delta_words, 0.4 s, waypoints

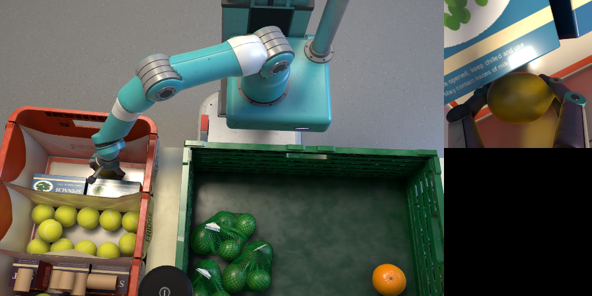R -343 1268 429, -25 97 -4, -87 -21 44, 58, tips 0 -40 122, 10 32 123, -10 33 123. Camera 1875, 1 93 37, 100 -1 0

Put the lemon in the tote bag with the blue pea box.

R left 2 down 16 tipnear 3 cw 3 close 15t500518498i500485498m500485498
